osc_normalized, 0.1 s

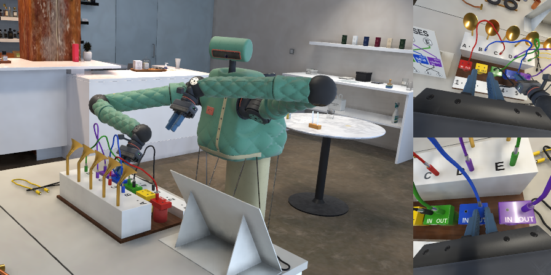R 737 5 118, 66 12 -74, 17 -99 0, 13. L 647 252 364, 64 -1 -77, 0 -100 1, 23. Base. Camera 1754 1642 780, -66 -71 -25, -74 67 6

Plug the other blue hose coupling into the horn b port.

[0.000, 0.009, 0.010, -0.006, 0.000, 0.007, 1.00, 0.000, 0.000, 0.000, 0.000, 0.000, 0.000, 0.58, 0.000, 0.000, 0.000]
